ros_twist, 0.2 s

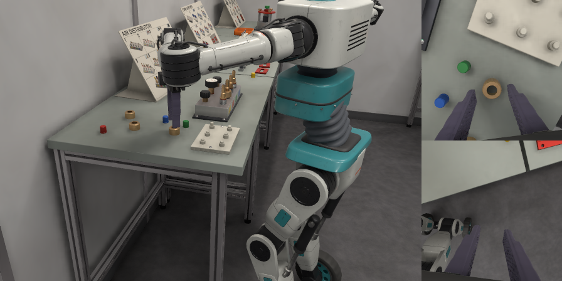R 299 -400 1028, 0 0 -100, -5 -100 0, 40. L 375 316 908, 0 0 -100, -79 61 0, 54. Base. Camera -396 1185 1390, 53 -73 -43, -81 -59 2

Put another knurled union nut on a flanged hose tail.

right_twist: {linear: {x: 0.000, y: 0.000, z: 0.000}, angular: {x: 0.00, y: 0.00, z: 0.00}}
right_gripper: {position: 0.040}
left_twist: {linear: {x: 0.001, y: 0.000, z: -0.079}, angular: {x: 0.00, y: 0.00, z: 0.00}}
left_gripper: {position: 0.054}
cmd_vel: {linear: {x: 0.000, y: 0.000}, angular: {z: 0.00}}
